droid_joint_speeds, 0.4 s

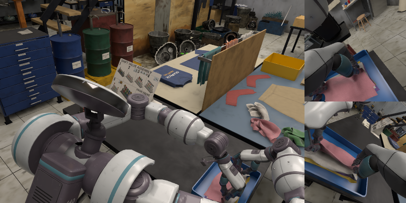R joints 125 82 -93 93 125 -74 -75, 637 -517 67, 1 0 -100, 18 98 0, 6, tips 22 60 148, 31 74 157, 6 99 154. L joints 122 -13 -90 88 85 -54 1, 461 -480 66, -1 0 -100, 17 98 0, 0, tips 21 -45 155, 30 -62 155, 6 -60 154. Torso joints 291. Base. Camera -274 -463 941, 74 40 -53, 50 -86 5

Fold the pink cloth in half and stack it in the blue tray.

[-0.04, 0.01, -0.01, -0.03, 0.01, 0.02, -0.06, 1.00, 0.000, 0.000, 0.000, 0.000, 0.000, 0.000, 0.000, 0.000, 0.000, -0.04, -0.04, -0.03, -0.05, -0.03, 0.02, -0.01, 1.00, 0.000, 0.000, 0.000, 0.000, 0.000, 0.000, 0.000, 0.000, 0.000, 0.000, 0.000, 0.000, 0.000]
